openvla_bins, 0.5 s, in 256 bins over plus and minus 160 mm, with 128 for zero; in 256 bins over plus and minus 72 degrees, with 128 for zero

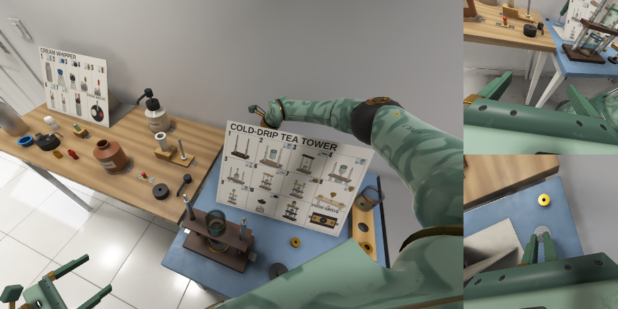R 95 -43 809, -30 49 82, 47 -67 58, 12. L -365 318 520, 56 -26 79, 80 42 -42, 110. Base. Head -23 49. Camera 658, 0 -65 -76

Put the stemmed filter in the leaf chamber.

123 84 70 128 123 122 1 128 128 128 128 128 128 255 128 128 128 128 128
